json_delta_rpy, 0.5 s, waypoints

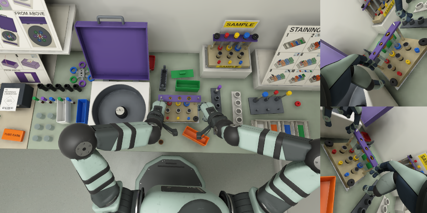R 428 -98 143, 0 0 -100, 96 29 0, 34, tips 13 16 104, 20 63 105, 5 63 105, -8 34 55. L 430 83 134, 1 -2 -100, -99 14 -1, 40, tips 13 -13 104, 20 -66 105, 5 -66 106, -8 -34 55. Base. Camera 228 81 1036, 25 1 -97, 4 -100 0

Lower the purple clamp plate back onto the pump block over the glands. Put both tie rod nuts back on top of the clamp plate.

{"right": {"position": {"x": -2.0, "y": 12.2, "z": -74.9}, "rotation": {"roll": 0.1, "pitch": 0.3, "yaw": -3.8}, "thumb": {"thumb_x": 0.2, "thumb_y": 0.1, "thumb_z": -0.1}, "index": {"index_x": 0.0, "index_y": -0.2, "index_z": 0.0}, "middle": {"middle_x": 0.0, "middle_y": 0.2, "middle_z": 0.0}, "ring": {"ring_x": 0.0, "ring_y": 0.0, "ring_z": 0.1}}, "left": {"position": {"x": -7.8, "y": 6.3, "z": -67.1}, "rotation": {"roll": 0.9, "pitch": 0.6, "yaw": -2.7}, "thumb": {"thumb_x": 0.0, "thumb_y": -1.6, "thumb_z": 0.0}, "index": {"index_x": 0.0, "index_y": 1.5, "index_z": 0.0}, "middle": {"middle_x": 0.0, "middle_y": 2.0, "middle_z": 0.0}, "ring": {"ring_x": 0.0, "ring_y": -0.1, "ring_z": -0.8}}}
